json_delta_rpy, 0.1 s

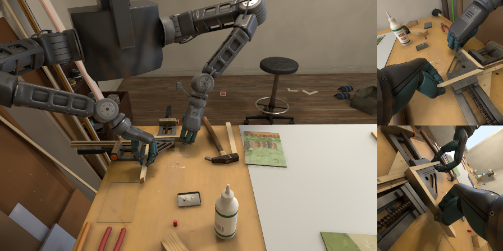R 434 -75 931, 31 -10 -94, 26 96 -2, 6, tips 15 33 124, 20 54 126, 4 53 125, -13 49 122. L 375 92 933, -28 -24 -93, -88 46 14, 6, tips 15 -37 124, 21 -58 126, 4 -60 125, -12 -60 122. Camera 1089 -215 1520, -75 35 -56, 45 89 -4

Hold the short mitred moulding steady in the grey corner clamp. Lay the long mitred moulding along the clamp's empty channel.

{"right": {"position": {"x": 0.0, "y": 0.1, "z": -1.0}, "rotation": {"roll": 0.7, "pitch": 1.3, "yaw": 0.0}, "grip": 0.00}, "left": {"grip": 0.00, "index": {"index_x": 0.1, "index_y": 0.9, "index_z": -0.5}}}
